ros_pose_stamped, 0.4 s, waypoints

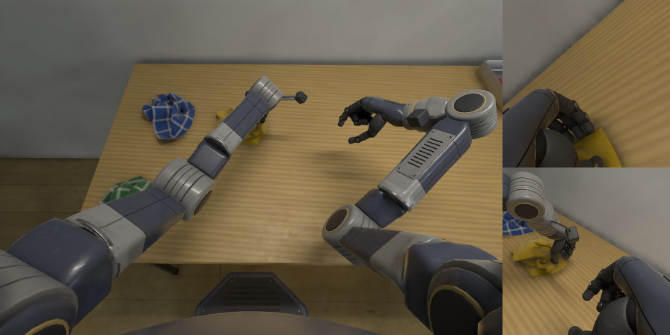R 491 -245 982, -3 45 -89, 90 39 17, 21, tips 15 21 124, 15 72 125, 6 43 75, -10 40 66, -21 39 60. L 668 -37 842, 2 4 -100, -100 -4 -3, 29, tips 15 -25 124, 21 -69 125, 4 -69 125, -13 -70 122, -28 -72 109. Base. Head 0 60. Camera 101 -1 1479, 49 0 -87, 0 -100 0
right_pose: {position: {x: 0.4909, y: -0.2450, z: 0.9818}, orientation: {x: -0.518, y: -0.823, z: -0.188, w: 0.138}}
right_gripper: {position: 0.0213}
right_thumb: {thumb_x: 0.0148, thumb_y: 0.0214, thumb_z: 0.1240}
right_index: {index_x: 0.0148, index_y: 0.0723, index_z: 0.1253}
right_middle: {middle_x: 0.0059, middle_y: 0.0430, middle_z: 0.0746}
right_ring: {ring_x: -0.0098, ring_y: 0.0402, ring_z: 0.0659}
right_little: {little_x: -0.0214, little_y: 0.0386, little_z: 0.0599}
left_pose: {position: {x: 0.6679, y: -0.0366, z: 0.8420}, orientation: {x: -0.723, y: 0.691, z: 0.004, w: 0.021}}
left_gripper: {position: 0.0291}
left_thumb: {thumb_x: 0.0146, thumb_y: -0.0252, thumb_z: 0.1245}
left_index: {index_x: 0.0210, index_y: -0.0692, index_z: 0.1254}
left_middle: {middle_x: 0.0042, middle_y: -0.0693, middle_z: 0.1254}
left_ring: {ring_x: -0.0125, ring_y: -0.0702, ring_z: 0.1218}
left_little: {little_x: -0.0276, little_y: -0.0720, little_z: 0.1091}
base: {forward: 0.0000, left: 0.0000, turn_left: 0.000}
head: {pan: 0.000, tilt: 1.050}

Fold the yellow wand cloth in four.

right_pose: {position: {x: 0.4909, y: -0.2451, z: 0.9818}, orientation: {x: -0.518, y: -0.823, z: -0.188, w: 0.138}}
right_gripper: {position: 0.0212}
right_thumb: {thumb_x: 0.0146, thumb_y: 0.0213, thumb_z: 0.1240}
right_index: {index_x: 0.0145, index_y: 0.0723, index_z: 0.1252}
right_middle: {middle_x: 0.0057, middle_y: 0.0431, middle_z: 0.0747}
right_ring: {ring_x: -0.0098, ring_y: 0.0403, ring_z: 0.0657}
right_little: {little_x: -0.0212, little_y: 0.0386, little_z: 0.0600}
left_pose: {position: {x: 0.6683, y: -0.0376, z: 0.8301}, orientation: {x: -0.737, y: 0.676, z: 0.003, w: 0.016}}
left_gripper: {position: 0.0296}
left_thumb: {thumb_x: 0.0146, thumb_y: -0.0247, thumb_z: 0.1245}
left_index: {index_x: 0.0209, index_y: -0.0694, index_z: 0.1254}
left_middle: {middle_x: 0.0042, middle_y: -0.0692, middle_z: 0.1251}
left_ring: {ring_x: -0.0125, ring_y: -0.0709, ring_z: 0.1218}
left_little: {little_x: -0.0275, little_y: -0.0718, little_z: 0.1091}
base: {forward: 0.0000, left: -0.0001, turn_left: 0.000}
head: {pan: -0.001, tilt: 1.051}
